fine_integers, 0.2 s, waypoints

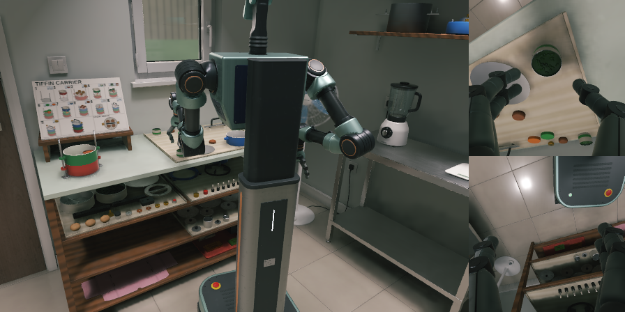R 162 -268 794, 0 0 -100, 0 100 0, 126, tips 0 -75 146, 12 74 147, -12 74 147. L 531 202 899, 20 -5 -98, 25 97 0, 68, tips 0 43 145, 12 -42 147, -12 -42 146. Base. Camera -1046 468 1465, 87 -31 -38, -33 -95 3
16198,-26829,79360,-1,-31394,-13,12610,0,-7491,14558,1151,7368,14672,-1151,7367,14672,53116,20197,89888,3774,29103,-367,6812,0,4334,14527,1151,-4196,14670,-1152,-4180,14635,0,0,0

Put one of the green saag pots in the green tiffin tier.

16213,-26837,79326,2,-31399,-12,12610,0,-7487,14560,1151,7360,14675,-1152,7360,14675,53043,20230,86900,3860,28790,-443,6851,0,4352,14527,1152,-4222,14671,-1151,-4246,14630,-6,7,0
